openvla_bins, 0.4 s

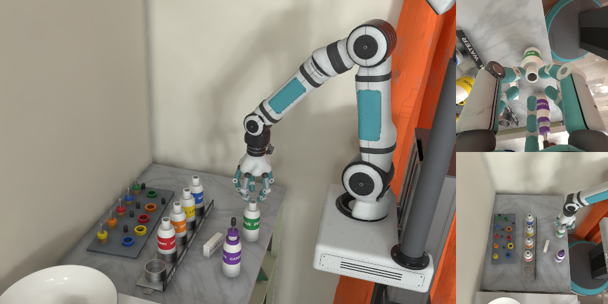R 81 133 1511, -4 88 47, 6 47 -88, 45, tips 0 -30 147, 29 -10 147, 18 25 147, -18 25 147, -29 -9 146. Base. Camera 995, 4 -88 -46

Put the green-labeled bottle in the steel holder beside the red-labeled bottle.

127 150 141 128 128 128 51 128 134 128 121 130 128 125 123 128 132 122 128 133 130 128 128 128 128
